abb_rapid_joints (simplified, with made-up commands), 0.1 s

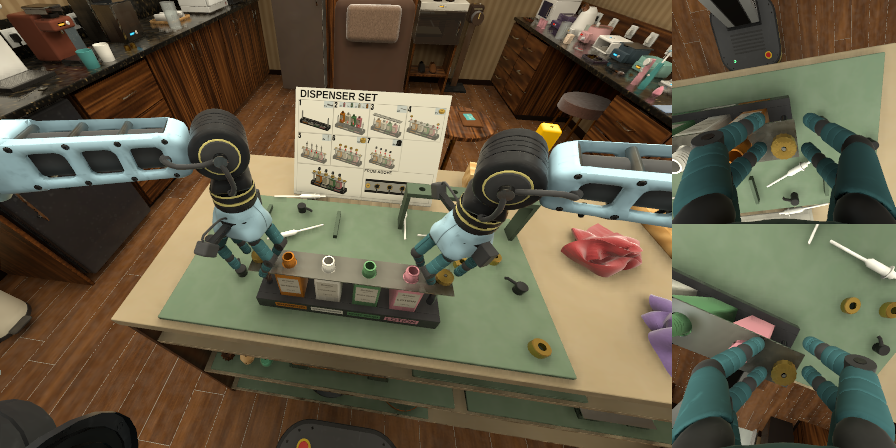R joints 119 47 -113 122 -78 76 -45, 404 -140 154, 8 3 -100, 42 -91 0, 39, tips 19 -28 131, 19 27 131, -19 28 131, -19 -28 131. L joints 117 56 -111 123 -73 86 143, 374 191 155, -9 1 -100, 18 98 0, 38, tips 19 27 131, 19 -27 131, -19 -27 131, -19 28 131. Torso joints 697. Base. Camera 132 11 545, 66 9 -74, 13 -99 0
T_ROB_R: MoveAbsJ [118.9,47.3,-113.0,122.4,-77.8,75.8,-44.6], v10, fine, tool0;
T_ROB_R: g_MoveTo 38.8;
T_ROB_R: Set_thumb [18.6,-27.8,130.8];
T_ROB_R: Set_index [18.6,27.3,131.1];
T_ROB_R: Set_middle [-18.6,28.0,131.1];
T_ROB_R: Set_ring [-18.6,-27.6,130.8];
T_ROB_L: MoveAbsJ [116.9,55.6,-111.3,123.0,-72.8,86.0,143.4], v10, fine, tool0;
T_ROB_L: g_MoveTo 38.4;
T_ROB_L: Set_thumb [18.5,27.3,131.3];
T_ROB_L: Set_index [18.6,-27.3,131.1];
T_ROB_L: Set_middle [-18.6,-27.3,131.2];
T_ROB_L: Set_ring [-18.6,27.8,130.9];
Set_torso [696.9];
Set_base [0.0,0.0,0.0];

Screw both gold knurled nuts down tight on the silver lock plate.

T_ROB_R: MoveAbsJ [119.0,47.5,-113.1,122.8,-78.3,75.5,-43.7], v20, fine, tool0;
T_ROB_R: g_MoveTo 31.2;
T_ROB_R: Set_thumb [18.6,-22.7,130.8];
T_ROB_R: Set_index [18.6,21.3,131.1];
T_ROB_R: Set_middle [-18.6,22.0,131.1];
T_ROB_R: Set_ring [-18.6,-22.6,130.8];
T_ROB_L: MoveAbsJ [117.1,56.0,-111.3,123.6,-72.8,86.1,143.5], v30, fine, tool0;
T_ROB_L: g_MoveTo 29.4;
T_ROB_L: Set_thumb [18.5,20.3,131.3];
T_ROB_L: Set_index [18.6,-21.3,131.1];
T_ROB_L: Set_middle [-18.6,-21.3,131.2];
T_ROB_L: Set_ring [-18.6,21.8,130.9];
